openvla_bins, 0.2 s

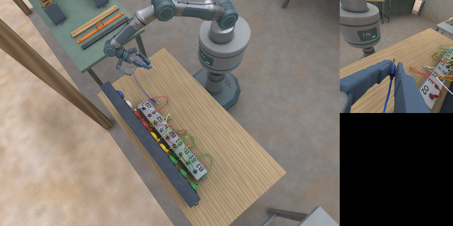R -134 -290 1361, 83 33 46, -23 94 -27, 12. Base. Camera 1382, -9 -35 -93

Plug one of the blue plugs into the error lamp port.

117 126 92 131 135 153 0 128 128 128
